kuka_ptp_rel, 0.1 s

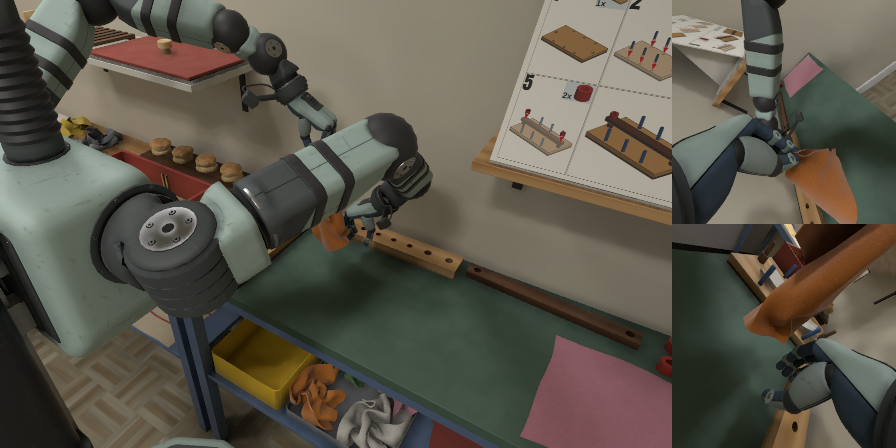R joints 105 19 19 66 -19 -45 -89, 567 -148 65, 1 1 -100, 0 100 0, 30, tips 13 18 104, 17 61 105, 3 61 105, -11 61 103. L joints 132 7 58 90 21 -29 -57, 478 -98 295, -1 0 -100, -28 96 0, 0, tips 13 -33 105, 19 -41 105, 4 -40 106, -11 -39 102. Torso joints 723. Base. Camera -155 -554 694, 68 44 -58, 55 -83 2

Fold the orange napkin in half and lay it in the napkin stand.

R: GRIP(29.6)
L: PTP_REL {A1 0.30, A2 -0.34, A3 0.30, A4 0.87, A5 0.96, A6 2.10, A7 2.32}
